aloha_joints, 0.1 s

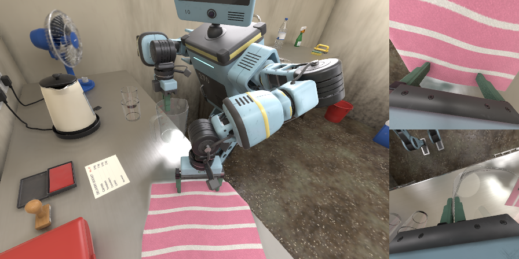R joints 124 -11 -80 73 -85 97 -91, 434 151 1042, 1 6 -100, 6 100 6, 5. L joints -19 119 26 99 108 -66 -96, 477 458 923, 0 1 -100, 88 -47 0, 110. Torso joints 413. Camera 685 717 1413, -45 -65 -61, -84 54 5
[-0.328, 2.078, 0.452, 1.722, 1.882, -1.148, -1.670, 1.00, 2.164, -0.193, -1.405, 1.277, -1.479, 1.687, -1.596, 0.04, 0.413]

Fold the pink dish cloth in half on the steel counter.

[-0.341, 2.107, 0.458, 1.746, 1.883, -1.130, -1.602, 1.00, 2.173, -0.176, -1.401, 1.316, -1.472, 1.686, -1.431, 0.00, 0.412]
